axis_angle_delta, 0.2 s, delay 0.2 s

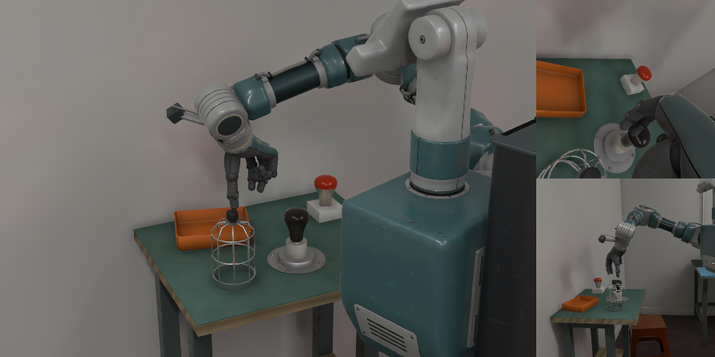R 537 -94 170, 0 0 -100, 34 -94 0, 66, tips 15 6 125, 24 87 125, 7 88 125, -10 40 66, -22 40 60. Camera -569 863 862, 67 -61 -41, -68 -73 -1

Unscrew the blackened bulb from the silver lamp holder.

position: -2.1 -9.1 -2.1; rotation: 0.00 0.01 -1.00 26.9; gripper: 5.2; thumb: 0.0 0.6 0.0; index: 0.0 -0.4 0.0; middle: 0.0 -0.4 0.0; ring: 0.0 0.0 0.0; little: 0.0 0.0 0.0
